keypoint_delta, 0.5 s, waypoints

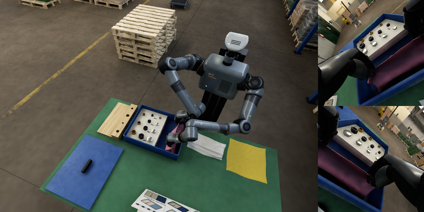R 185 1049 743, 0 100 0, -93 0 36, 1, tips 17 41 122, 25 62 123, 6 54 125, -13 54 121. L 122 1048 578, 0 100 0, 93 0 -36, 0, tips 18 -43 124, 25 -59 123, 6 -51 126, -13 -50 121. Base. Camera 1985, 2 76 65, 100 -3 0

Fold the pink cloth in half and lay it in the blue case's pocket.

R484516507495499501504499498t500505498i500499500m500497498r500500500 L485515507497501499497500499t500489496i500501499m500506498r500500500 B500500500
